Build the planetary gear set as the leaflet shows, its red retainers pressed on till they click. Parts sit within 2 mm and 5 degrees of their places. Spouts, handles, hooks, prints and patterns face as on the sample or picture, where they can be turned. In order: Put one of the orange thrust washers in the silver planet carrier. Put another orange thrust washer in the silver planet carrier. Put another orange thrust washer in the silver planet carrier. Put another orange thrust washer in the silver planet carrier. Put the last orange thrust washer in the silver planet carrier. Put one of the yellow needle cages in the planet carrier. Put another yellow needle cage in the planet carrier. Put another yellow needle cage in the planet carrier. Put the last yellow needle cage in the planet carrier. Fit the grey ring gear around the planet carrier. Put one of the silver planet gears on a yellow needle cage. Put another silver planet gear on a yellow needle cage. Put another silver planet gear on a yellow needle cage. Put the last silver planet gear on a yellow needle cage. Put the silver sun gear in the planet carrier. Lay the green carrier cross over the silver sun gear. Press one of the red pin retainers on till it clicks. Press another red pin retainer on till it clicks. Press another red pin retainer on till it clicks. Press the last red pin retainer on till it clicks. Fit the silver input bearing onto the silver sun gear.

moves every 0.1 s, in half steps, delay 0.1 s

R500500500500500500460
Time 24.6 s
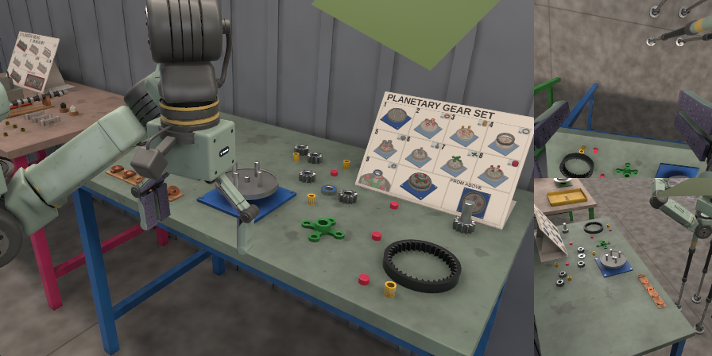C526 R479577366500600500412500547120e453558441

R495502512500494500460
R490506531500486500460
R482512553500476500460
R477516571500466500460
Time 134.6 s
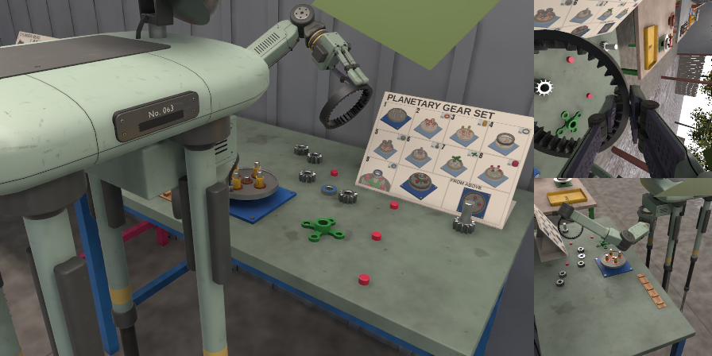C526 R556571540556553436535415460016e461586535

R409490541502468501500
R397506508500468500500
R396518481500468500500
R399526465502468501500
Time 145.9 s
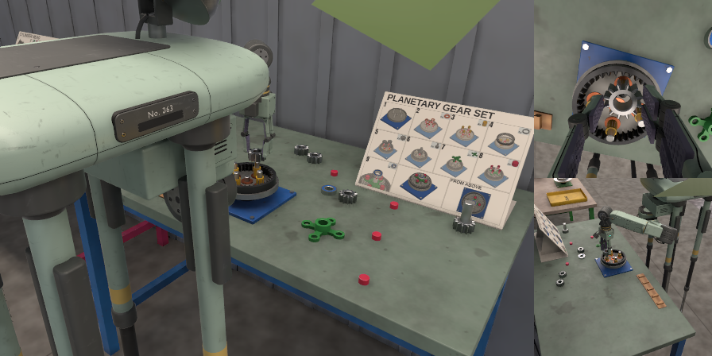C526 R494615533500600500592500462048e409573509

R500508500
R500508500
R500510500
R500510500
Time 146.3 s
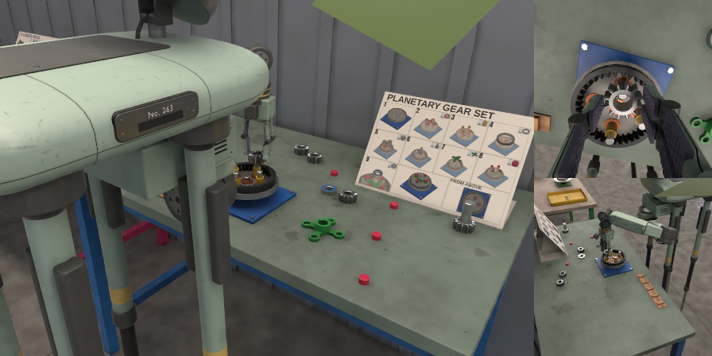C526 R494617533499600500592500462048e409574509

R500510500
R498510499
R498510499
R500510500
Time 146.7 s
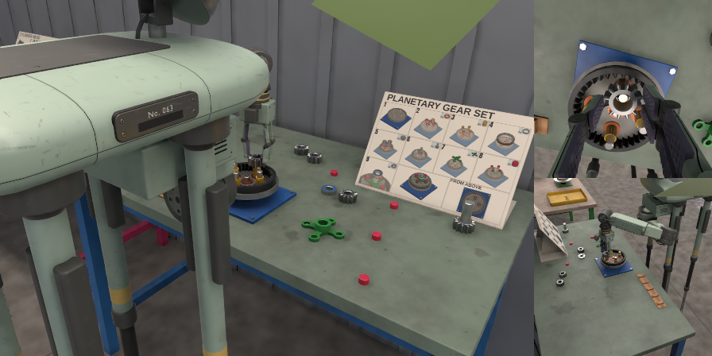C526 R494619533500600500592500462048e409575509

R500510500
R500512500
R500512500
R500510500
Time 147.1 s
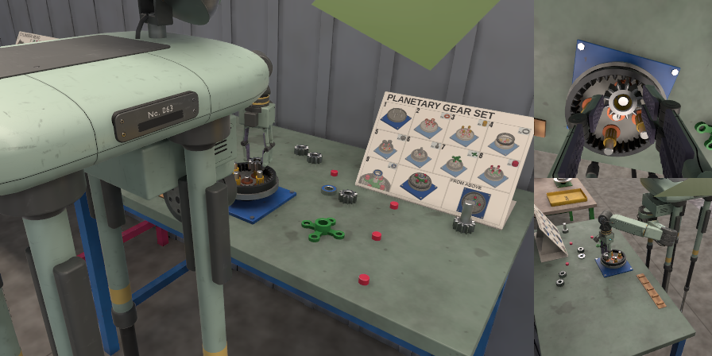C526 R494622533499600500592500461048e408576509

R500508500
R500510500
R500510500
R500510500
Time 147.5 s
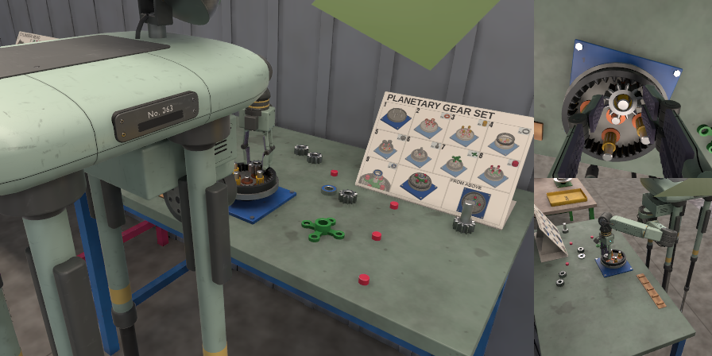C526 R494624533500600500592500462048e408577509

R500510500
R500510500
hold
hold
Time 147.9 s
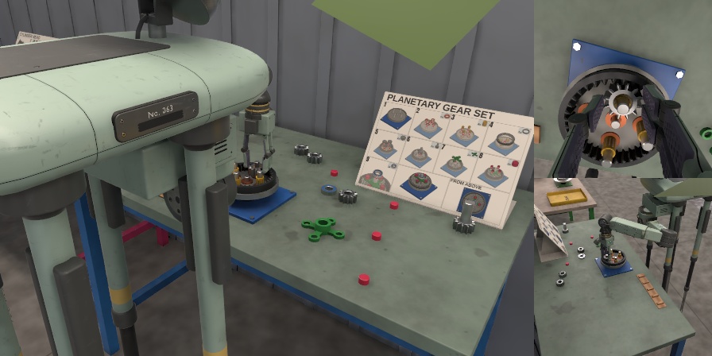C526 R494627533499600500592500461048e408578510

hold
R500500500500500500510
R500500500500500500508
hold
hold
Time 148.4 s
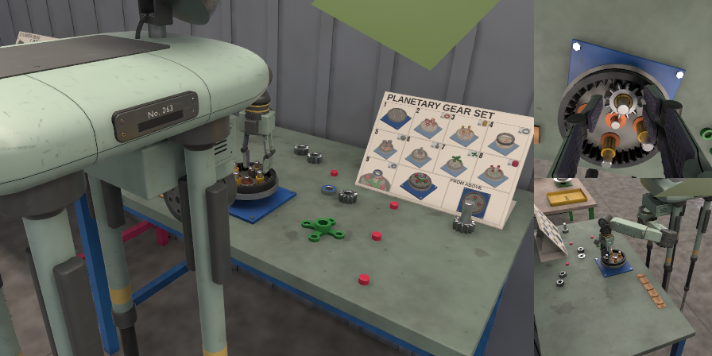C526 R494627533500600500592500462054e408578510

hold
hold
R501480498
R504460498500500500504
R525448495
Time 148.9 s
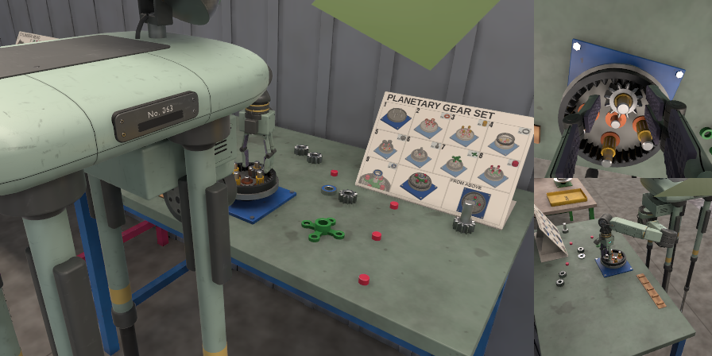C526 R494625533500600500592500462056e408577509

R553454489
R581474487
R597500484
R605516483
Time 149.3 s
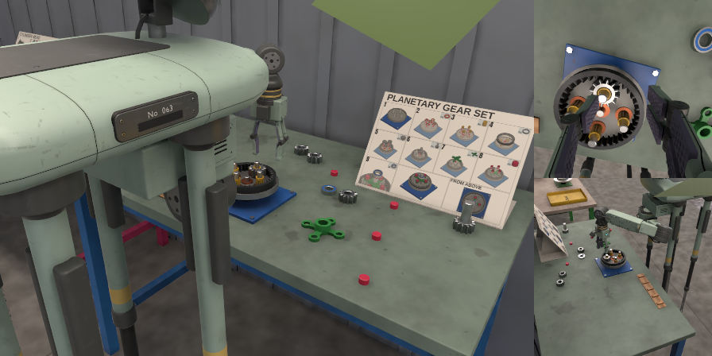C526 R506617531499600500592501462060e421569516

R606520482
R605522480
R603524482e595520545
R603526482e601540547
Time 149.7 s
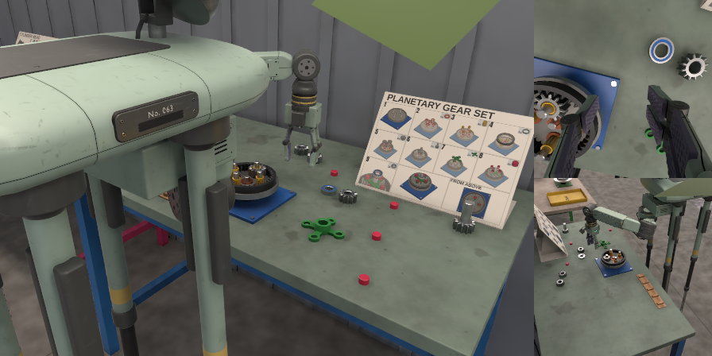C526 R526620527499600500592501462060e437567523

R603530482e601532537
R599534484
R585536485
R559538489
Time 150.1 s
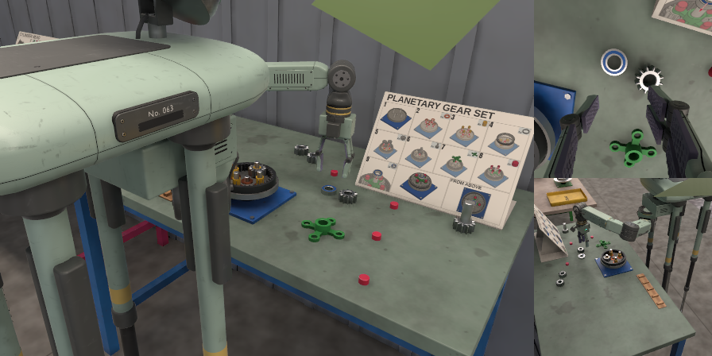C526 R548626523499600499592501462060e459572531

R531538494
R513526500
R502514501
hold
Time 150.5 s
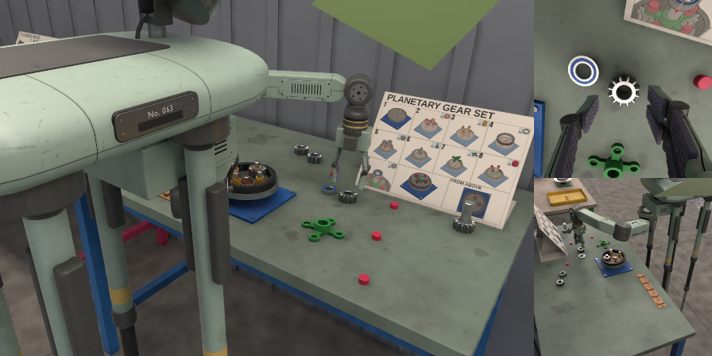C526 R556633522499600500592501462060e467575532

hold
hold
R503514500
R503528500500502500500
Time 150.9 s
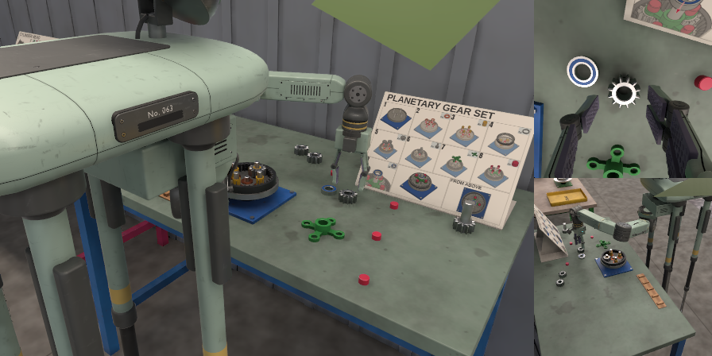C526 R556634522499600500592500462060e467575532

R502534501
R500528500
R500516500
R500506500
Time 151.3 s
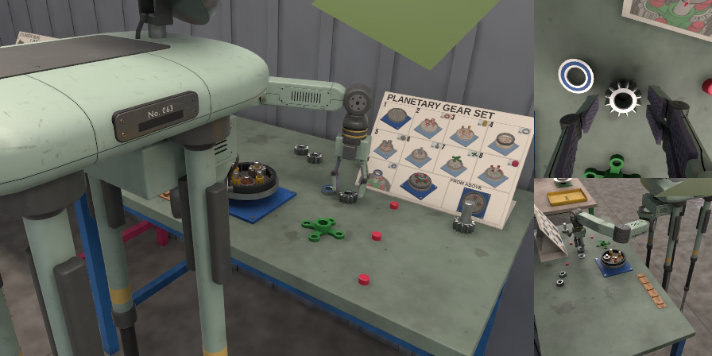C526 R557640522499600500592500461060e467578533

hold
R498500499500500500476
hold
R500500500
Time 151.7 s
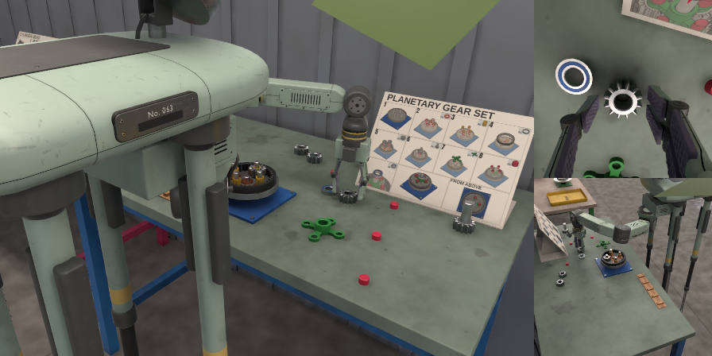C526 R556641522499600500592500461058e467578533

hold
hold
hold
hold
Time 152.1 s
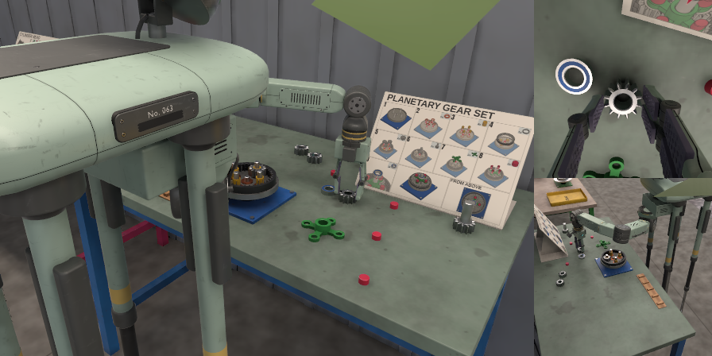C526 R557641522500600500592500461048e467578533

hold
R500482500
R493460499
R471444497
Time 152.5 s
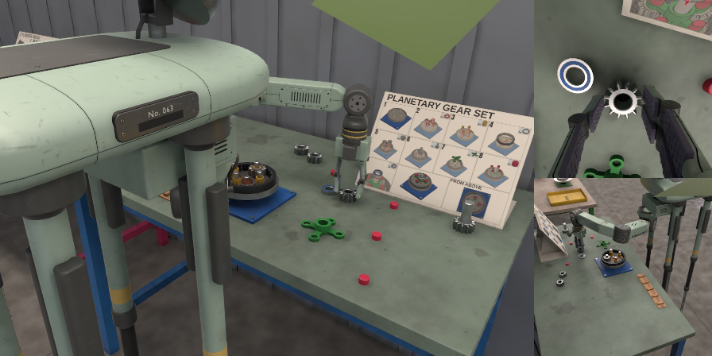C526 R556638522499600500592500461048e467578533

R447436495
R426440496500498500500
R411446494e413484483
R404456493
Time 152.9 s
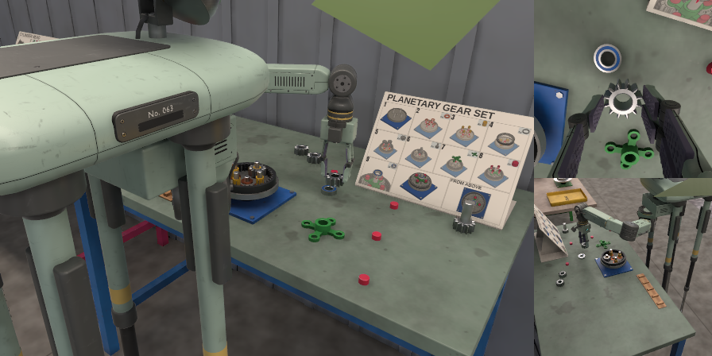C526 R544626521500600500592500462048e457572530

R401460494
R401460494
R401460491499498502500
R401464491
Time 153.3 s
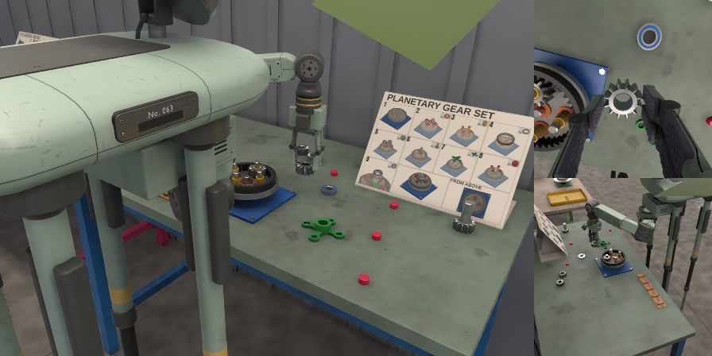C526 R523617519500600500592500462048e436570525

R401466494
R403470495
R410480493
R437502495e442510460
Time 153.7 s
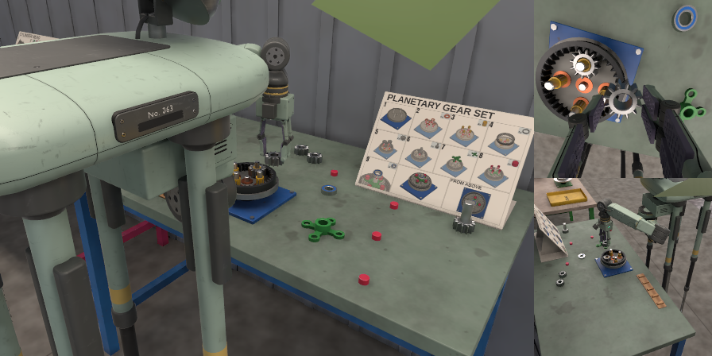C526 R503611518500600500593500462048e417572515

R466520498e464492465
R484522500e479490478
R494514501500498500500
hold
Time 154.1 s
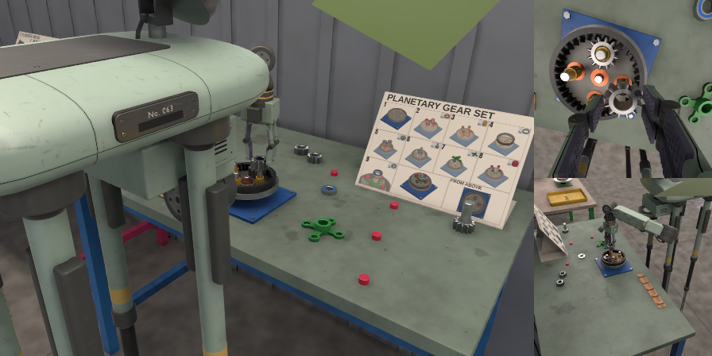C526 R496614517500600500593500462048e409572508

R500502500
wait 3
R500500500
R500504500500502500500
R500506500
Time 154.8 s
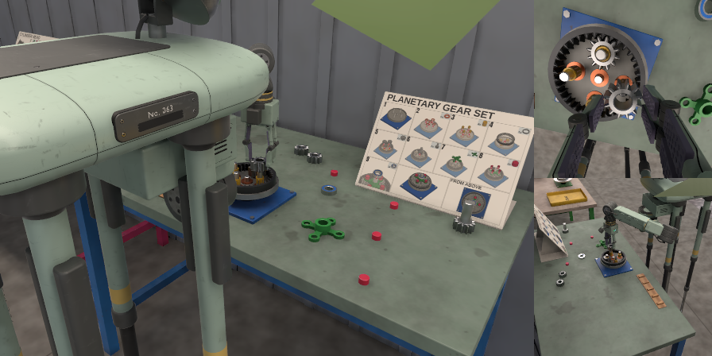C526 R496615517500600500593500463048e408572507

R500508500
R500510500
R500510500
R500508500
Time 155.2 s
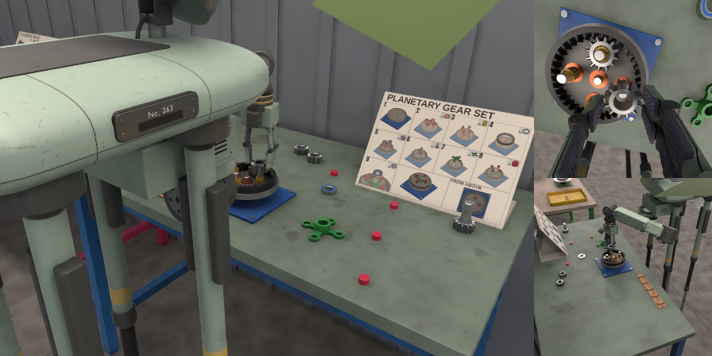C526 R496617517500600500593500462048e408573508

R500508500
R500510500
R500510500
R500510500
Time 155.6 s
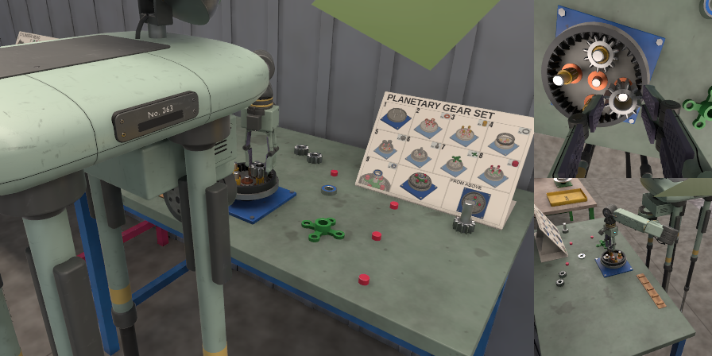C526 R496619517500600500593500462048e408574508

R500508500
R500508500
R500508500
R500510500
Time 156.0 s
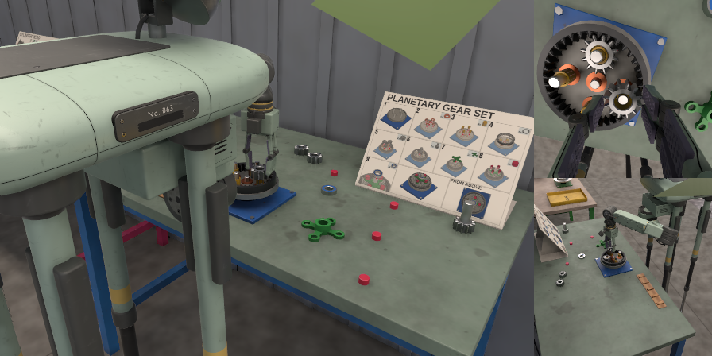C526 R496621517500600500593500462048e407575508

R500510500
R500510500
R498510499
R498510499
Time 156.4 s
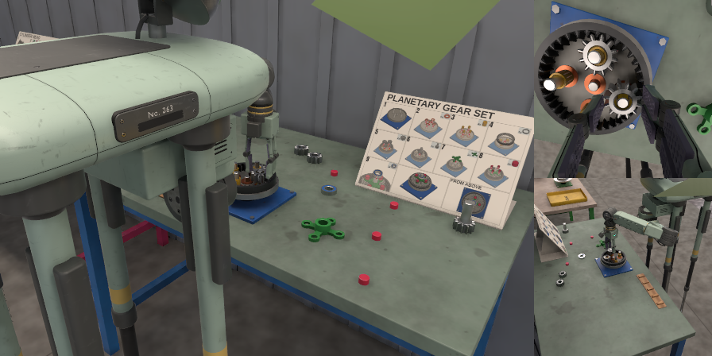C526 R496623517500600500593500462048e407576508

R500508500
R500508500
R501508498
R500506500
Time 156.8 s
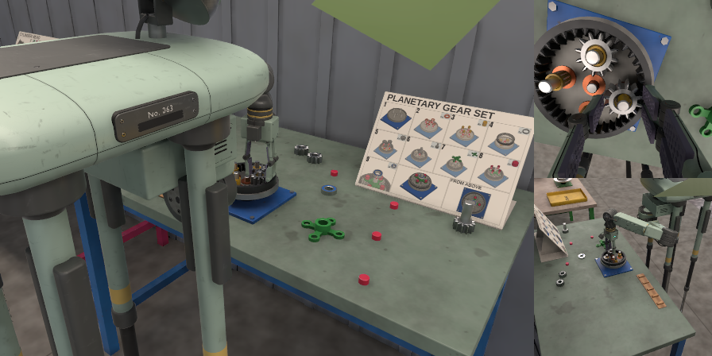C526 R496626517500600500593500462048e407577508

R500504500
hold
hold
R500498500
